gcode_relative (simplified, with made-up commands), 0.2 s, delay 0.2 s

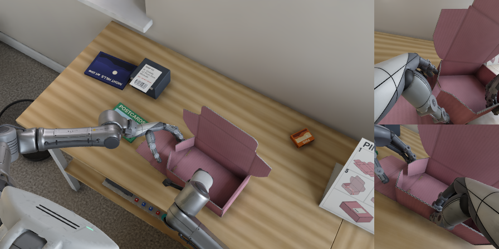R 495 -28 50, -8 22 -97, 99 -6 -10, 0, tips 17 42 134, 24 54 135, 9 54 134, -11 54 131. L 581 108 53, -17 -80 -57, -98 20 1, 94, tips 10 5 134, 25 -104 135, 6 -107 135, -12 -107 131. Base. Camera 57 -236 1323, 44 24 -87, 52 -86 3

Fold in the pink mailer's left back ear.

T1 G91 G1 X0.0 Y0.0 Z0.0 A0.0 B0.0 C0.0 S0.5
T2 G91 G1 X-1.1 Y-22.1 Z0.2 A0.0 B-0.1 C1.6 S94.3
T2 M100 (index) 0.2 -1.3 0.0
